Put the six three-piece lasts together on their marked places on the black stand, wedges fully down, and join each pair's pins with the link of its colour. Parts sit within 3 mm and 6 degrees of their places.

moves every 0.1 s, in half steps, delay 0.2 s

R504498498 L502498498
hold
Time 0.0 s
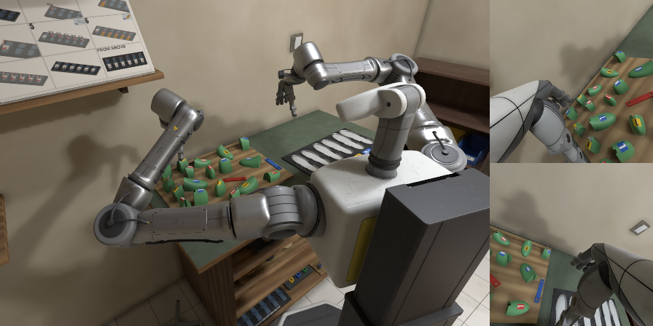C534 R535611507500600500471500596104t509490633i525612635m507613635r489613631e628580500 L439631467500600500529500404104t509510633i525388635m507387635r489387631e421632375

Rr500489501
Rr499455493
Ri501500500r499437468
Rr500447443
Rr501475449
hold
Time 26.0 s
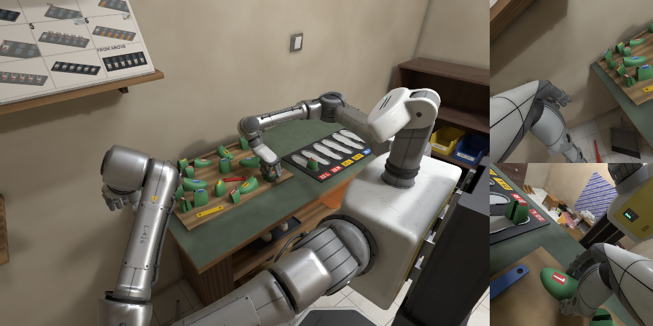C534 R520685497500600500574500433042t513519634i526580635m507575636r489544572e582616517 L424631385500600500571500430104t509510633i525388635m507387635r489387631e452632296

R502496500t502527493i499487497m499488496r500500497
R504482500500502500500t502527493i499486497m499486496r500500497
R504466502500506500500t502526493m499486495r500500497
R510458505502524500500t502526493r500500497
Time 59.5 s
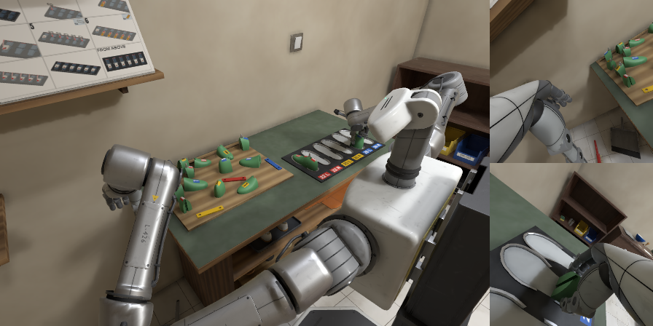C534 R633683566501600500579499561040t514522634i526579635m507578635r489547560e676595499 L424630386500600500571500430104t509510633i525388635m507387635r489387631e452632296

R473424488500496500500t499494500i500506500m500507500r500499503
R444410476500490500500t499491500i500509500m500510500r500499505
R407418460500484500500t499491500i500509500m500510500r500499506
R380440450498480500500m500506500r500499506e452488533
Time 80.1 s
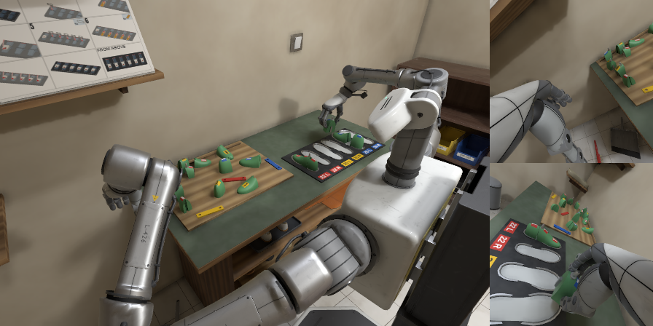C534 R602661571499600501405499470037t514524634i526578635m507577635r489547560e665594506 L424630386500600500571500430104t509510633i525388635m507387635r489387631e452632296

R584504504498468496500t501525493
R550504500498480496500t501525493
R522502498t501525493
Rt501525493
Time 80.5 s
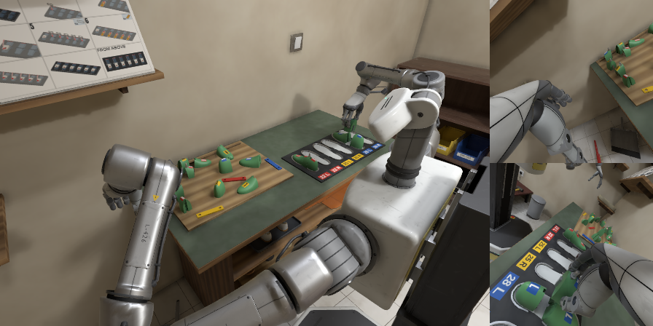C534 R626662572499600501419499442037t514524634i526578635m507577635r489547560e664597508 L424630386500600500571500430104t509510633i525388635m507387635r489387631e452632296

Rt501525493
Rt501525493
Rt501525493
Rt501525493
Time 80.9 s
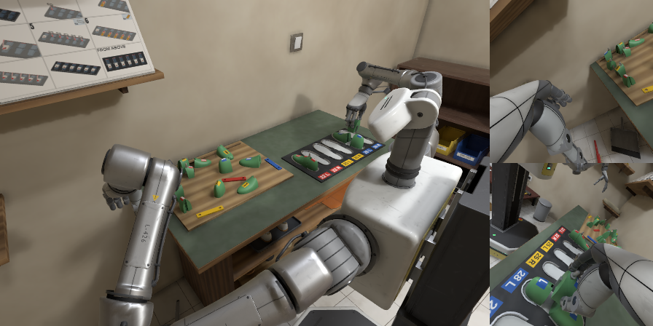C534 R629663572500600500421500439037t514524634i526578635m507577635r489547560e663597509 L424630386500600500571500430104t509510633i525388635m507387635r489387631e452632296

R498496496t501525493
Rt501525493
Rt501525493
Rt501525493
Rt501525493
Rt501525493
R502504498500502500500t501525493
R502510498500506500500t501525493
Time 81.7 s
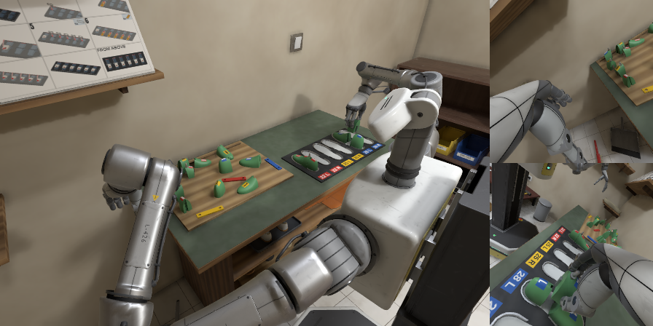C534 R629663572500600500421500439037t514524634i526578635m507577635r489547560e663597509 L424630386500600500571500430104t509510633i525388635m507387635r489387631e452632296

R502512498t501525493
R502512498t501525493
R500518498t501525493
R498524500t501525493
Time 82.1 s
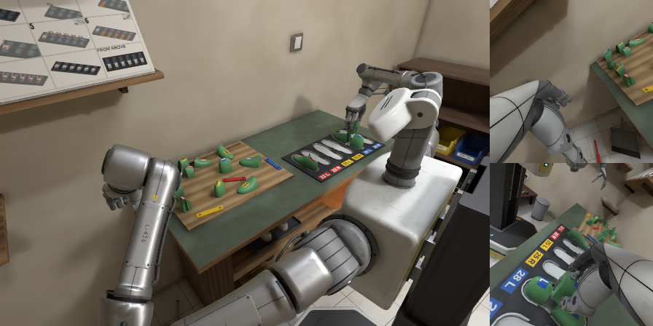C534 R629665572500600500419500441037t514524634i526578635m507577635r489547560e664598509 L424630386500600500571500430104t509510633i525388635m507387635r489387631e452632296

R498530500t501525493
R500534498t501525493
R502538496t500525493
R502542496t500525493
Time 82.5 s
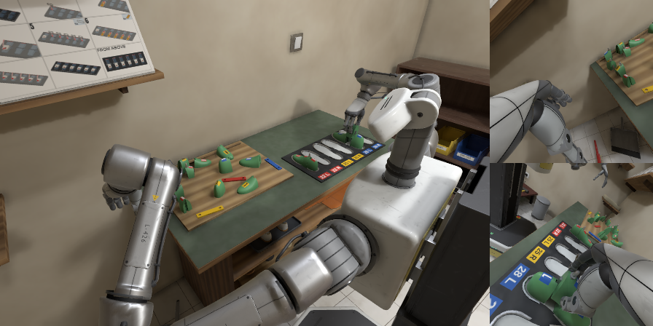C534 R629671573500600499419500441037t514524634i526578635m507577635r489547560e663600510 L424630386500600500571500430104t509510633i525388635m507387635r489387631e452632296

R502536496500498500500t500525493e487510509
R502526496t500525493
R502514498t500525493
R502508498t500525493
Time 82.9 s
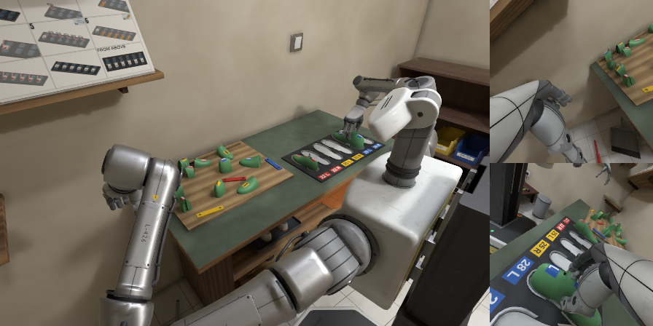C534 R629680573500600499420500440037t514524634i526578635m507577635r489547560e661602511 L424630386500600500571500430104t509510633i525388635m507387635r489387631e452632296

R500502498t500525493
Rt500525493
Rt500525493
Rt500525493
R500500498t500522494i499489498m499490497
Rt500509498i500496499m500496499
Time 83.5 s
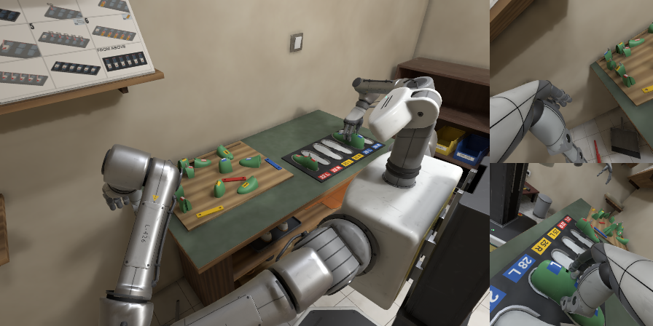C534 R629681572500600499420500440038t514523634i526578635m507578635r489547560e661603512 L424630386500600500571500430104t509510633i525388635m507387635r489387631e452632296

R500502498t500499500i500501500m501500500
Rm500501500
R500498498i500501500m500501500
R502482498t500501500i500501500m500501500
R500460496t500499500i500502500m500502500
R479432489500508502500t499495500i500505500m500505500r500499502
R450414479500516500500t499495500i500504500r500498506
R413418466500528500500r500497507
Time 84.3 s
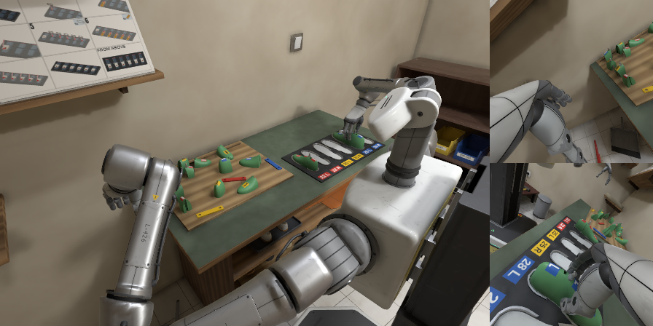C534 R629678572500600499420500440041t514522634i526580635m508580635r489547560e661602511 L424630386500600500571500430104t509510633i525388635m507387635r489387631e452632296

R383438456500538500500t500499500m499501500r500498507
R366458449500544502500r500499505
R360474446500546502500
R358484446500548502500r500500502
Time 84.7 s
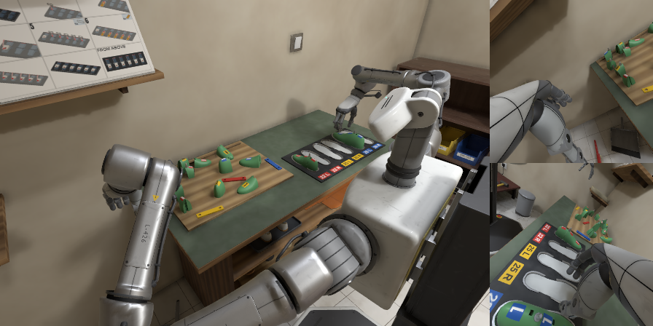C534 R612663567501600500410501456050t513517634i526584635m507584635r489544567e668595505 L424630386500600500571500430104t509510633i525388635m507387635r489387631e452632296

R358490446502548502500e488488503
R356494446502548504500e475488512
R356496444502548504500
R356500444500548504500
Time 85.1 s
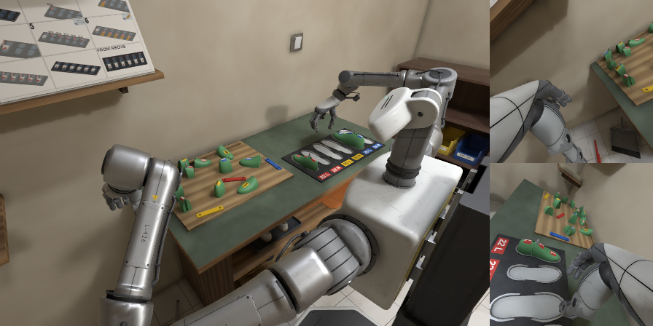C534 R583659556502600499401502489050t513517634i526584635m507584635r489544571e669592503 L424630386500600500571500430104t509510633i525388635m507387635r489387631e452632296

R356500444502546504500
R356500444502546502500
R356500444502546502500
R358500446502546504500e375506543
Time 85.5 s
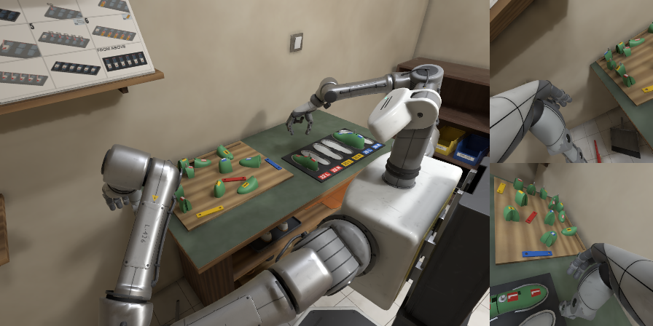C534 R554659546501600499403501523050t513517634i526584635m507584635r489544571e658591509 L424630386500600500571500430104t509510633i525388635m507387635r489387631e452632296

R356502448502548504500e356508538
R356502448502548502500e338508527
R356504448502548502500e327512514
R356506446502548502500e321512499
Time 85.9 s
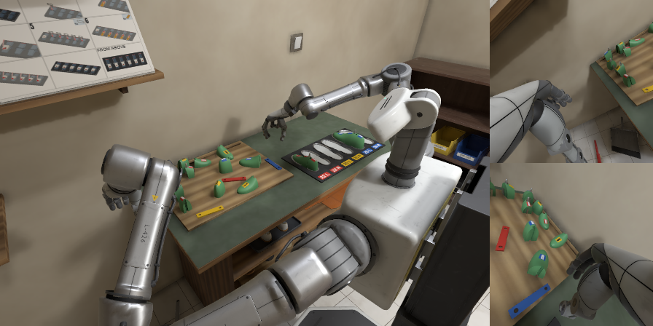C534 R524659535501600499415501553050t513517634i526584635m507584635r489544571e634592518 L424630386500600500571500430104t509510633i525388635m507387635r489387631e452632296

R358510446502548500500e316514481
R364516449504544500500e319520465
R377522455504540500500e334524452
R411528466502532500500e377526457
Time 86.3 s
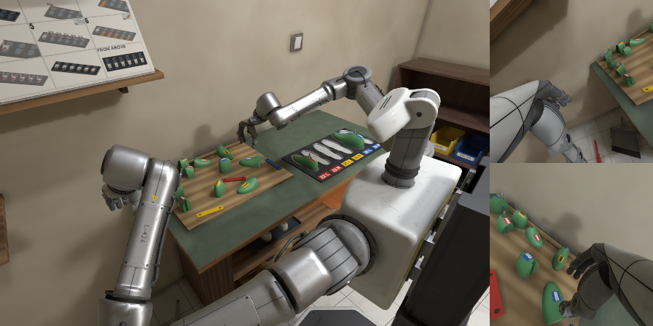C534 R494660524500600499438501579050t513517634i526584635m507584635r489544571e598593518 L424630386500600500571500430104t509510633i525388635m507387635r489387631e452632296

R446530480502520502500e422526469
R479522491
R496510498
hold
